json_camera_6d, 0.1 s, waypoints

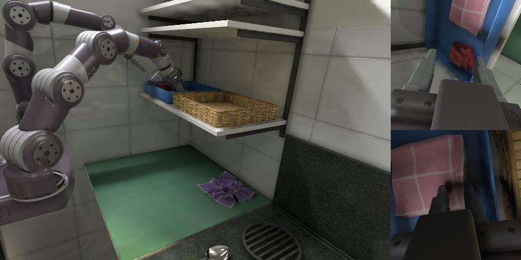R -63 -157 1039, 40 67 62, 54 38 -75, 27. L -213 -301 1047, 63 53 57, -58 81 -10, 60. Base. Camera 1415, 6 -94 -33
{"right": {"position": [-0.063, -0.157, 1.039], "rotation": [0.738, -0.639, 0.215, 0.544, 0.375, -0.751], "gripper": 0.027}, "left": {"position": [-0.213, -0.301, 1.047], "rotation": [0.515, 0.269, -0.814, -0.583, 0.806, -0.102], "gripper": 0.060}, "base": [0.000, 0.000, 0.000]}

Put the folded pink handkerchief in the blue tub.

{"right": {"position": [-0.063, -0.151, 1.041], "rotation": [0.737, -0.641, 0.217, 0.545, 0.374, -0.750], "gripper": 0.027}, "left": {"position": [-0.213, -0.301, 1.046], "rotation": [0.513, 0.271, -0.814, -0.576, 0.813, -0.092], "gripper": 0.060}, "base": [0.000, 0.000, 0.000]}
